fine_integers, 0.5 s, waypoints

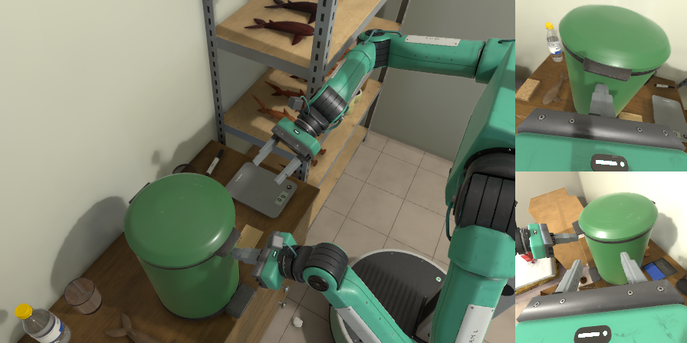R 514 299 398, 27 86 -44, 95 -30 0, 66. L 478 489 324, 89 12 -44, 13 -99 -1, 0. Camera 243 797 1079, 33 -54 -77, -85 -52 0
51421,29897,39833,-18010,-13229,-11214,6611,47847,48931,32377,-26007,-1655,-16110,0

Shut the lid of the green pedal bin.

51348,29893,39871,-18008,-13232,-11217,6611,40735,48943,31418,-26018,-1660,-16118,7035
